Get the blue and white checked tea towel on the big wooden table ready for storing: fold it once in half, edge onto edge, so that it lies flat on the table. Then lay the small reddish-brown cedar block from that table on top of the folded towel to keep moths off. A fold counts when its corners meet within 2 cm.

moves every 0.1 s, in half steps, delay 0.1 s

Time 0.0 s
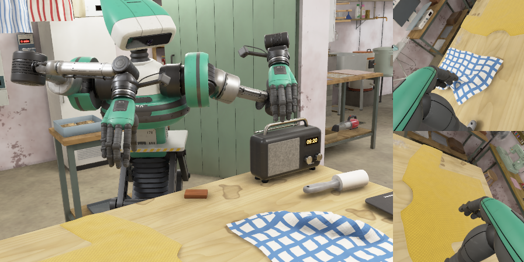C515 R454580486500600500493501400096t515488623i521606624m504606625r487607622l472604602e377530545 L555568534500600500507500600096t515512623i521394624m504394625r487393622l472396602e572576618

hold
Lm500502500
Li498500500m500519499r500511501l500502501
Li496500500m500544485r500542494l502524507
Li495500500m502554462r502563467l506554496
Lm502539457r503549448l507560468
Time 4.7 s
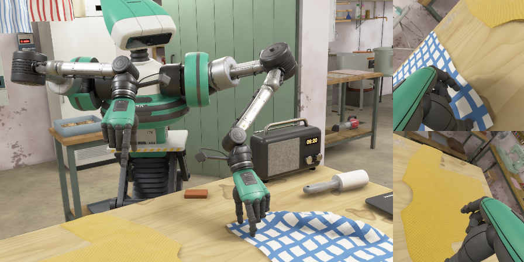C515 R454580486500600500493500400072t515488623i515606624m506544574r490540566l479539560e377530545 L526628480500600500468500595036t515489625i515418626m506457575r490460566l479461560e561536563

L499512502
L499498502i500498500
hold
L501500498
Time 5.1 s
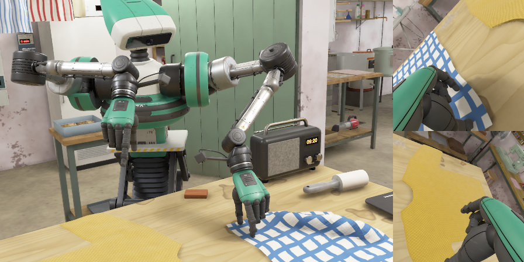C515 R454580486500600500493500400072t515488623i515606624m506544574r490540566l479539560e377530545 L526628480500600500468500595036t515488625i515417625m506457575r490460566l479461560e561535563

hold
hold
hold
L498500503
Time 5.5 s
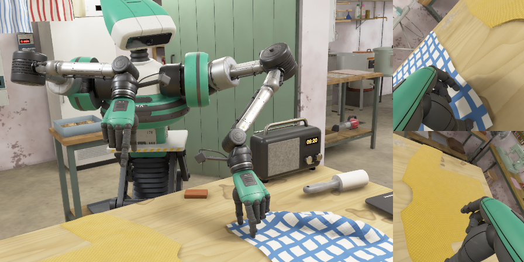C515 R454580486500600500493500400072t515488623i515606624m506544574r490540566l479539560e377530545 L526628480500600500468500595037t515488625i515417625m506457575r490460566l479461560e561536562

L492502504
L486502510i500501500
L475504514
L466504520i500502500
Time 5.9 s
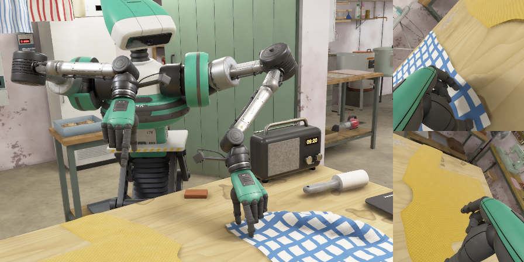C515 R454580486500600500493500400072t515488623i515606624m506544574r490540566l479539560e377530545 L524628482500600500468500595037t515489625i515416625m506457575r490460566l479461560e561535562

L460502526
L456504528i500503500
L453504528
L453504528
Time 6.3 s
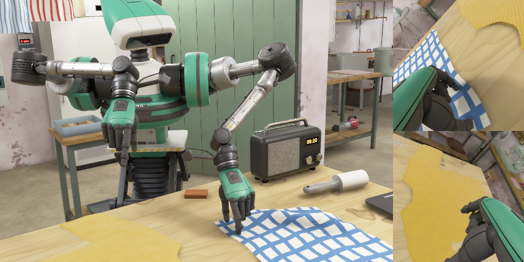C515 R454580486500600500493500400072t515488623i515606624m506544574r490540566l479539560e377530545 L515628486500600499468501595037t515488625i514417625m506457575r490460566l479461560e559535560

L455504529i501503501
L460504526
L466504520
L474504516t500498500i501503500m500500499
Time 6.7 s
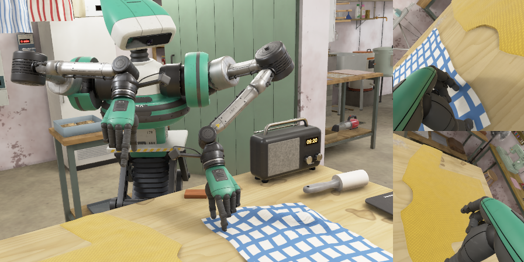C515 R454580486500600500493500400072t515488623i515606624m506544574r490540566l479539560e377530545 L507628491500600499468501595037t515488625i514417626m506457575r490460566l479461560e557534558

Lt500493499i501508499m500500498r500500499l500500498
Lt501487499i502514499m500500497r500500497l500500497
Lt501487499i502514499m500500497
Lt500492499i501509499m500500497r500500497l501500497
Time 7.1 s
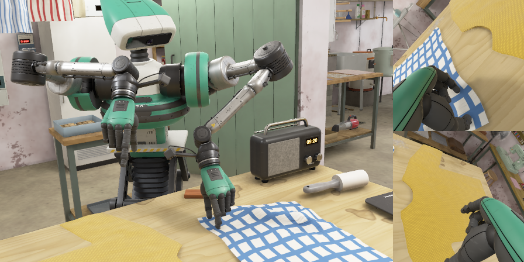C515 R454580486500600500493500400072t515488623i515606624m506544574r490540566l479539560e377530545 L506628492500600499468501595019t516476624i516428625m506456571r490460563l479461557e556534557

Lm500500497r500500497
Lt500498500i500503500m500500497l501499498
Lt500500501i500501500m500500497r500499498l500499498
Lt500501501
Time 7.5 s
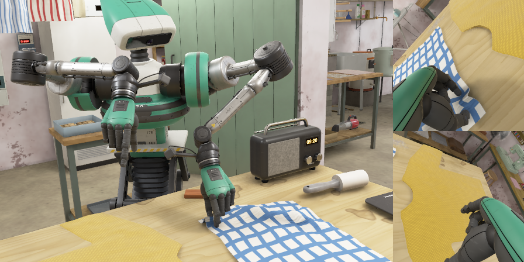C515 R454580486500600500493500400072t515488623i515606624m506544574r490540566l479539560e377530545 L506628492500600499468501595016t516474624i516430625m506456568r490460560l479460555e556534557

Lm500500501r500499500l500500501e484480491
Lr500500502e464452485
Lm500500503l500500502e452442481
L502502501501498498500t500501500i500500501r500500502l500500502e447444482
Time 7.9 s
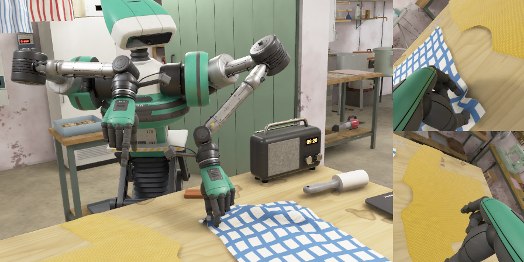C515 R454580486500600500493501400072t515488623i515606624m506544574r490540566l479539560e377531545 L505628492500600499468501595016t515474624i516430625m506457570r490459562l479460556e551526555

Lm500500502r500500502e445448484
L503504502m500500502e456458489
L503504502i499500500l500501501
Lr500500501
